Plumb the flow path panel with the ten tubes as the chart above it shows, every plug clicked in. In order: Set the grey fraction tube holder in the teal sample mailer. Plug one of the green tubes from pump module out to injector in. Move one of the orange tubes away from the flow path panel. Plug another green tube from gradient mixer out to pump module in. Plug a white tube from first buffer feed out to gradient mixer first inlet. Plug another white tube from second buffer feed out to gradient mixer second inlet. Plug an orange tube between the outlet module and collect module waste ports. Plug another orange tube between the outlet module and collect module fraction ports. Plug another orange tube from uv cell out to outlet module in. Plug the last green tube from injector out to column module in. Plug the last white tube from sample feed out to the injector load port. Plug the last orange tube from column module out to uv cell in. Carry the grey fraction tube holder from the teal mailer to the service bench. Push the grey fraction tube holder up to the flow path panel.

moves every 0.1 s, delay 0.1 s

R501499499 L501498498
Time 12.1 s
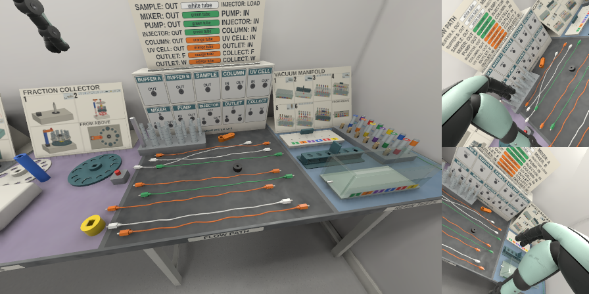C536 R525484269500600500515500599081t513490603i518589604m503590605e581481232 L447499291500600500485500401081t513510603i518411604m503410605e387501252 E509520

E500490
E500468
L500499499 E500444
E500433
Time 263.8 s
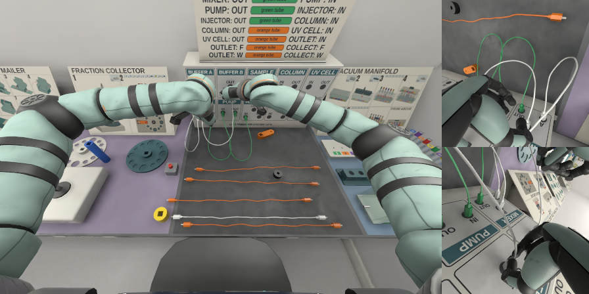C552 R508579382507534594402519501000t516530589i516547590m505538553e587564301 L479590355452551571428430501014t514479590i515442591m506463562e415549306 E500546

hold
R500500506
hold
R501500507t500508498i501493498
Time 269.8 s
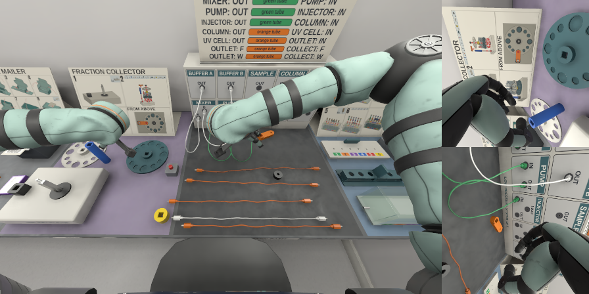C552 R531589327571570491499513599013t514522590i514558591m505537562e569527304 L408590326429570490501487401014t514479590i515442591m506463562e376537273 E500546

R502499500
R502499500 L503498500
hold
hold
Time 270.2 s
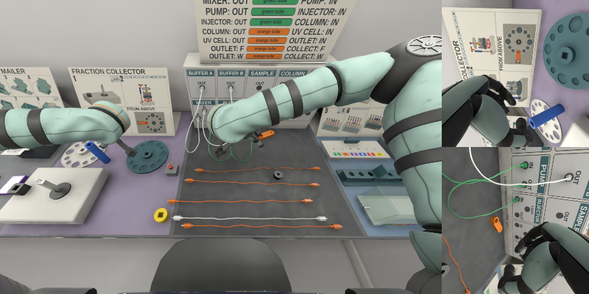C552 R531590327571570491499513599013t514522590i514558591m505537562e569527304 L408590327429570490501487401014t514479590i515442591m506463562e376537273 E500546

hold
B500498500
B500490500
B500477500
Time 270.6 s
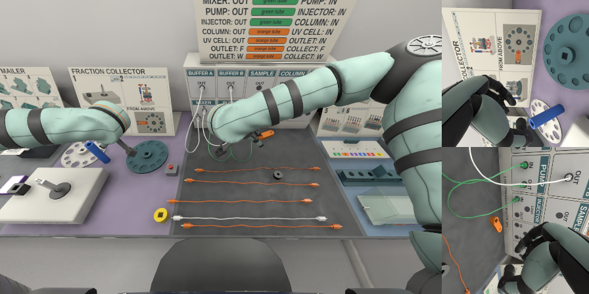C552 R532589327571570491499513599013t514522590i514558591m505537562e571527304 L409591327430570490501487401014t514479590i515442591m506463562e378537273 E500546

R506499499500500501500 B500465500
B499455500
B499447500
R502499498 B500441499
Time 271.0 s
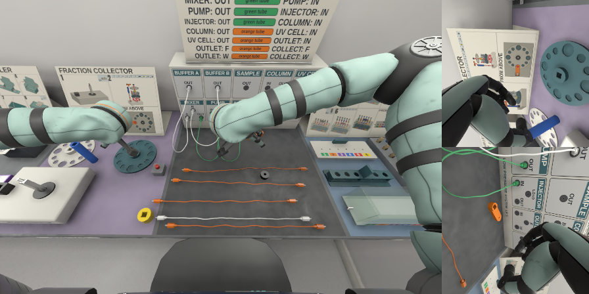C552 R532590327571570491499513599013t514522590i514558591m505537562e571527304 L409590327429570490501487401014t514479590i515442591m506463562e377537274 E500546

L499498498 B500437499
B499437500
B499439500
B499443500
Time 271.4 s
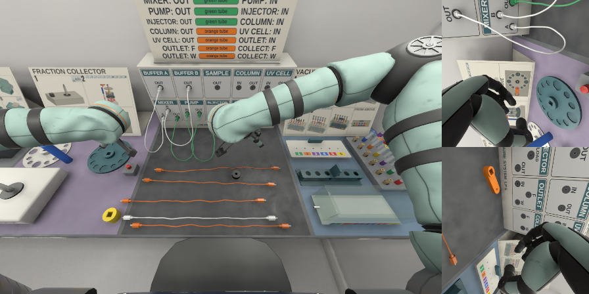C552 R531590327571570491499513599013t514522590i514558591m505537562e566527304 L408590327429570490501487401014t514479590i515442591m506463562e372537273 E500546

B500450500
B500460500
L497500500500500499500 B500471499
L495501499 B500482500
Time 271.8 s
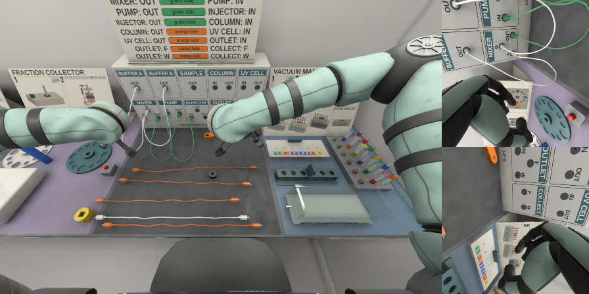C552 R530590327570571491499513599013t514522590i514558591m505537562e566527304 L408589327429570490501487401014t514479590i515442591m506463562e373537273 E500546

hold
hold
hold
hold
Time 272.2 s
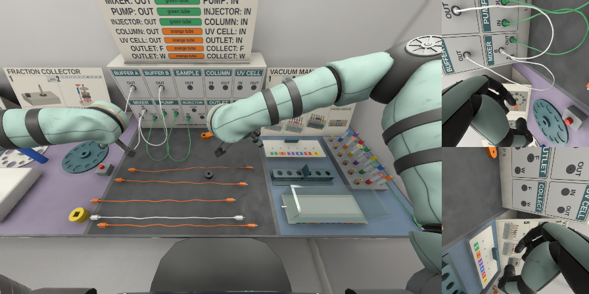C552 R531589327571570491499513599013t514522590i514558591m505537562e570527304 L408590327430571490501487401014t514479590i515442591m506463562e377537273 E500546

hold
hold
hold
hold
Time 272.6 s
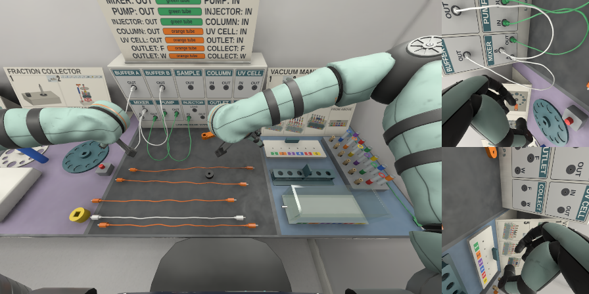C552 R531590327571570491499513599013t514522590i514558591m505537562e569527304 L408590327430570490501487401014t514479590i515442591m506463562e376537273 E500546

hold
hold
R501505497 L501504497
R502513495 L502512495
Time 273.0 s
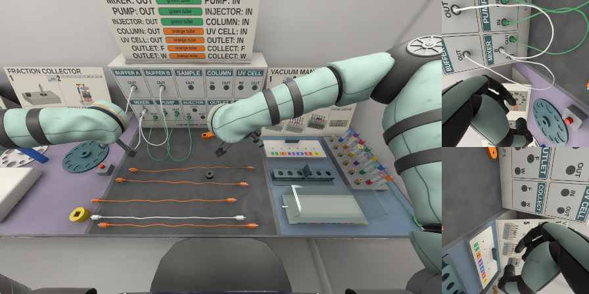C552 R531592326571570491499513599013t514522590i514558591m505537562e569527305 L408592326430570490501487401014t514479590i515442591m506463562e376537273 E500546

R501524492 L501523491
R501536490e494527506 L500534488
R500544489e495536507 L500544488
R500548492e495541505 L501548490
